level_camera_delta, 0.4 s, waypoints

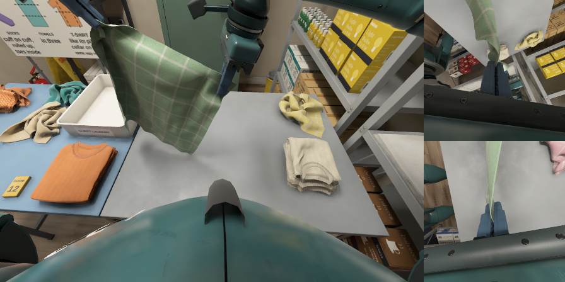R 23 232 342, -25 97 1, -9 -3 100, 2. L -215 105 371, 59 81 0, 53 -39 75, 2. Base. Head 3 51. Camera 1350, 0 78 63, 100 0 0

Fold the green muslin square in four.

R495478517505506481498 L476525512488475503499 B500500500
